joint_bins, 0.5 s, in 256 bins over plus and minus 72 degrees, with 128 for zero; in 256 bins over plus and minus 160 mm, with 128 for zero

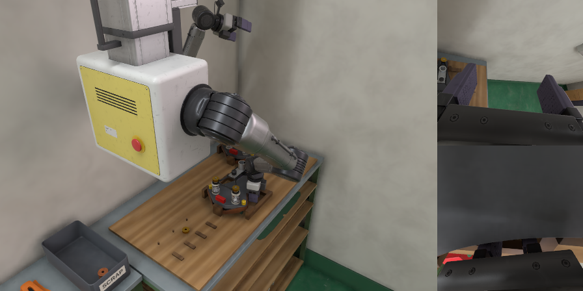R joints 48 13 -94 61 57 -60 -50, 477 -64 30, 0 0 -100, 94 33 0, 28. L joints 59 13 -17 109 34 -90 43, 624 128 691, 82 -42 -39, -20 -85 49, 94. Torso joints 634. Base. Camera -518 -653 972, 68 53 -51, 61 -79 -1

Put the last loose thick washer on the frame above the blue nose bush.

129 128 125 128 130 130 128 77 128 128 128 128 128 128 128 255 128 128 128 128
